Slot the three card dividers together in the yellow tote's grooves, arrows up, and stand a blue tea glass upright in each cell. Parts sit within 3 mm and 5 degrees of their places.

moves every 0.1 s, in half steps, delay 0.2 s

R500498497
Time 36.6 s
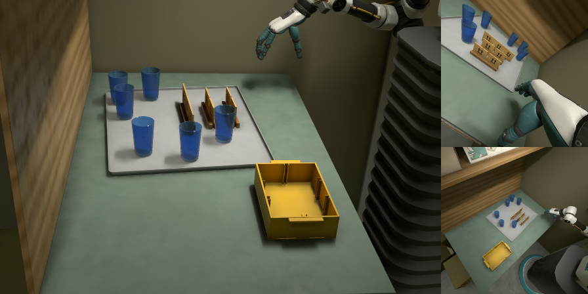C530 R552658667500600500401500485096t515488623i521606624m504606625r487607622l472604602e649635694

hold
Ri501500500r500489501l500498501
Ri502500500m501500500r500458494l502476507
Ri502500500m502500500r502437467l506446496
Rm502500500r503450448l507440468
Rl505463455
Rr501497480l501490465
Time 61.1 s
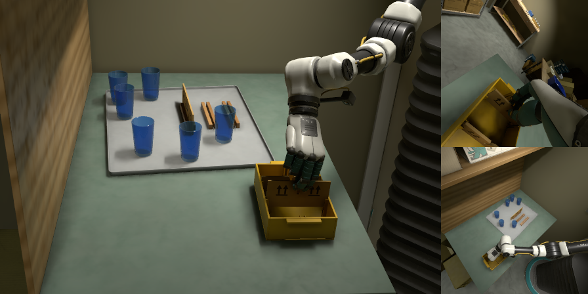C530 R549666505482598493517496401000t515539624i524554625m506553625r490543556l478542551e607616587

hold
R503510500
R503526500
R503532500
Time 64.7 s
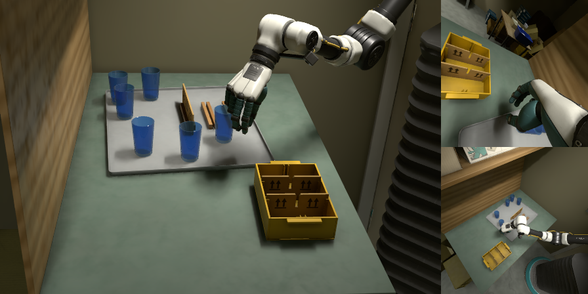C530 R521657554489599500447494415022t514529625i524566625m506566625r490540566l479539559e599632621

R445494602498540496500
R444496603499540494500
R444496603499540494500
R443496602498540496500
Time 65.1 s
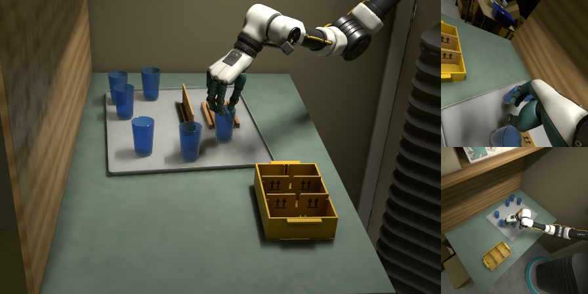C530 R508657578493600501423495436022t514529625i524566625m506566625r490540566l479539559e592630639

R445498602498540496500
R444506603498542496500
R445512602498542496500
R452524589498536496500
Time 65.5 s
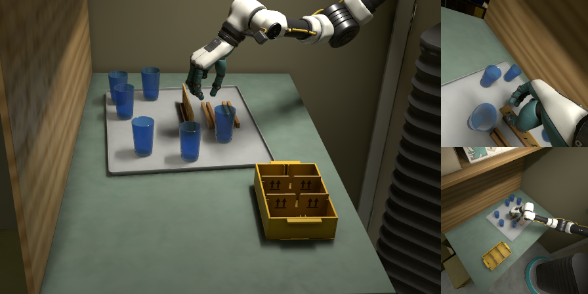C530 R498657596496600501410497456022t514529625i524566625m506566625r490540566l479539559e588626648

R465536569500526497500
R480534540501516498500
R494516515
hold
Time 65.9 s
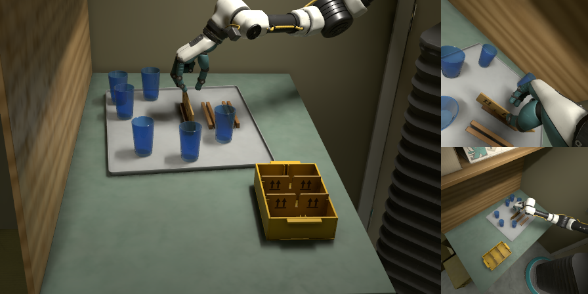C530 R488663613500600500402500479022t514529625i524566625m506566625r490540566l479539559e585622653

hold
hold
R503512500
R503526500499502502500
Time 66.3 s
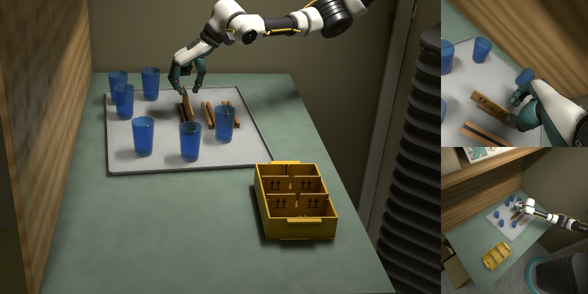C530 R486665615500600500402500482022t514529625i524566625m506566625r490540566l479539559e584622652

R503536500
R503534500t501506500i500496500m500496500
R506526499
R504514501t500506500i500496500m500496500
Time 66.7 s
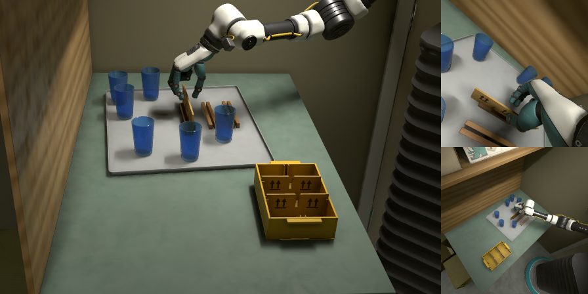C530 R486670615500600500401500483022t514529625i524566625m506566625r490540566l479539559e585624651

R503506500t500505500i500496500m500495500
R503502500t500505500i500496500
Rt500505500i500496500m500495500
Rt500505500i500496500m500495500
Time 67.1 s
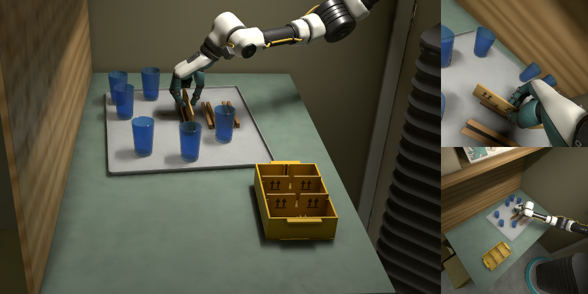C530 R486675615500600500401500483008t515536625i524560625m506559625r490540566l479539559e586625649

Rt500505500i500496500m500495500
Rt500501499i500495500m500501500
Rt500503499i500499500m500498499
R503486500t501508497i499498499m500496498r500500499
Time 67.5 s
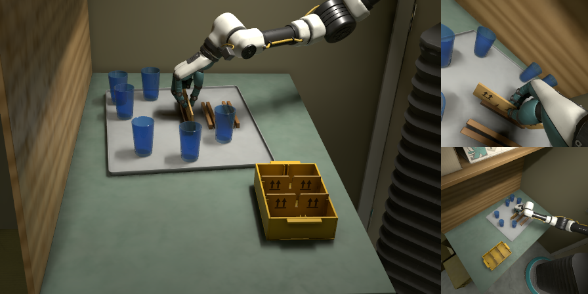C530 R487675615499600500401499483001t515539625i524556626m507556626r490540566l479539559e586625650

R503468500t501513496i499497498m499494498r500500497l500500497
R506440495t501514495i499495498
R511416486m499494497r500500497
R524406465r500500497l501501498
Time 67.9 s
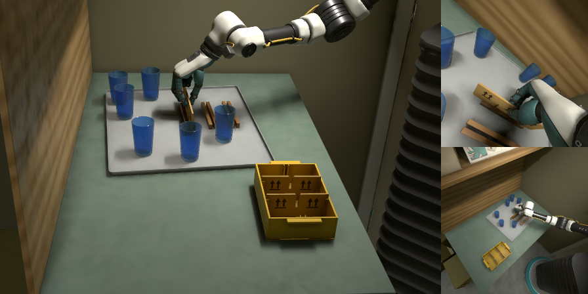C530 R487673615500600500401500483000t515540625i524555625m507555625r490540565l479540559e586624650

R538414441i498494498l501501498
R550432420t501512496r500500497l501501498
R556450410500502500500l500500498
R561466403r500501497l500500498
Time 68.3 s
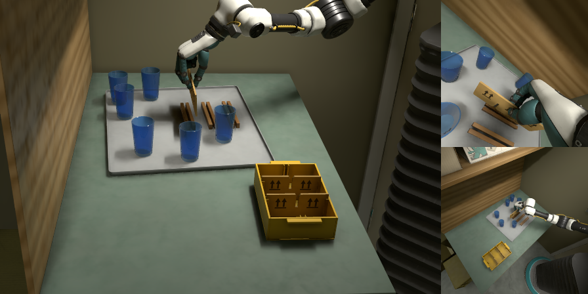C530 R490657609499600500401499483000t515541624i524556625m506555625r490540561l479540555e585623651

R563476397
R563482397500500500500r500501498l500501498
R563484397
R563486400500502503500
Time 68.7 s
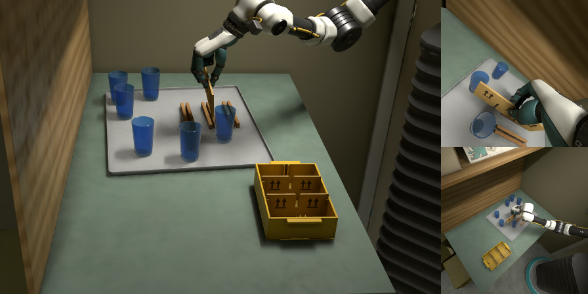C530 R502649590499600500401499484000t515541625i523556625m506555625r490541558l479541553e589628637

R563488400r499501499
R565488398
R565486398
R565486398r500502499
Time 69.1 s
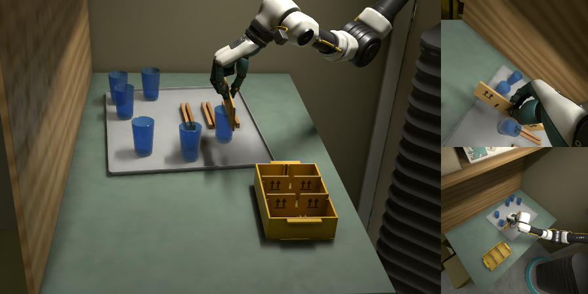C530 R514647570498600500401498485000t515541625i523556625m506555625r490541557l478542551e598631618

R565486398
R563486400499502502500
R563486400
R563490400
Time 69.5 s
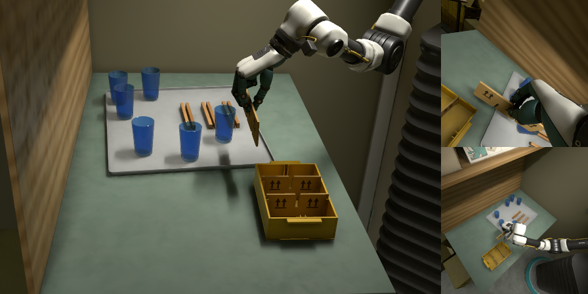C530 R526645549498600500401498485000t515541625i523556625m506555625r490543556l478542551e608628600

R563496400
R564512403
R560532408499502502500
R548550426
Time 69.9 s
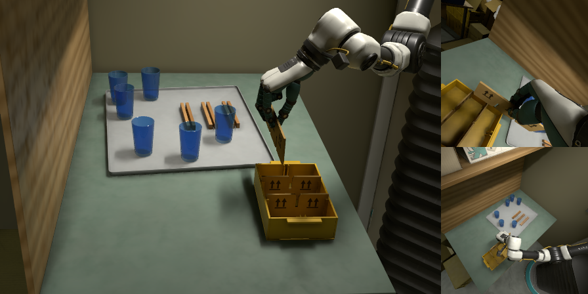C530 R538644529497600500401497486000t515541625i523556625m506555625r490543556l478542551e617622587

R529560455
R515550481
R506526495
hold
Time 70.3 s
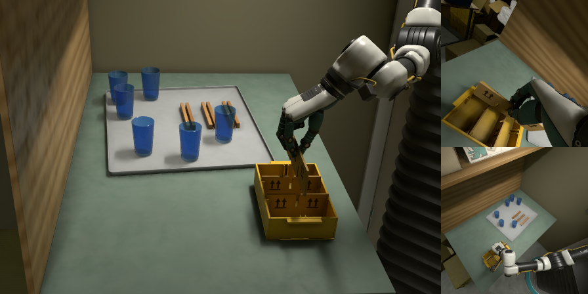C530 R547654513497600500401497487000t515541625i523556625m506555625r490543556l478542551e623617580

hold
hold
R506502499499502504500
R507506498500504507500t500511496
